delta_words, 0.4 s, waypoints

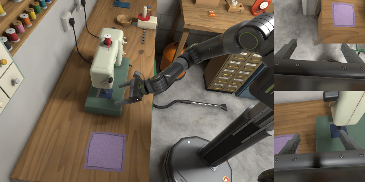R -20 704 515, -83 56 8, 9 0 100, 97. L 169 597 21, -53 82 22, 17 -15 97, 110. Camera 891, 8 79 61, 100 -10 0

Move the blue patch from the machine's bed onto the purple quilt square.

R left 24 down 68 away 72 tipright 1 close 8 L left 1 away 1
